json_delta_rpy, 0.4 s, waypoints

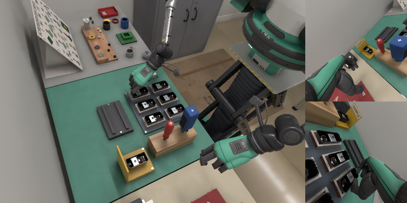R 488 -206 836, 18 -21 -96, 90 43 8, 7, tips 17 31 106, 18 63 108, 6 44 73, -10 42 64, -21 39 59. L 440 246 1001, -1 -3 -100, -97 26 0, 54, tips 15 -12 124, 23 -81 125, 6 -81 126, -10 -40 66, -21 -40 59. Base. Camera 775 337 1584, -35 -49 -80, -89 45 11

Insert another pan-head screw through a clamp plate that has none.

{"right": {"position": {"x": -76.2, "y": -79.9, "z": 3.7}, "rotation": {"roll": -7.4, "pitch": -0.6, "yaw": 0.0}, "thumb": {"thumb_x": 0.0, "thumb_y": -0.1, "thumb_z": 0.0}, "index": {"index_x": 0.0, "index_y": -0.2, "index_z": -0.1}, "middle": {"middle_x": -0.3, "middle_y": 0.1, "middle_z": 1.2}, "ring": {"ring_x": 0.0, "ring_y": -1.6, "ring_z": 2.1}, "little": {"little_x": 0.3, "little_y": 0.1, "little_z": 0.6}}, "left": {"position": {"x": -0.3, "y": 0.0, "z": 0.2}, "thumb": {"thumb_x": 0.1, "thumb_y": 0.6, "thumb_z": 0.0}, "index": {"index_x": 0.0, "index_y": -0.2, "index_z": 0.0}, "little": {"little_x": 0.2, "little_y": 0.0, "little_z": 0.1}}, "base": {"forward": 0.1, "left": -0.1, "turn_left": 0.0}}
